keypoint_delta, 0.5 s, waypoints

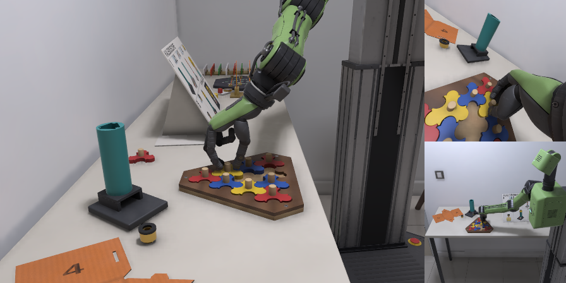R 20 307 702, -1 100 -2, -99 -1 15, 17, tips 15 31 124, 24 63 125, 7 63 125, -10 42 59. Base. Camera 344, -1 35 94, 100 4 0

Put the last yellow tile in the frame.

R549445501492502513481497497t500497500i500502500m500504500r500499507 B500500500
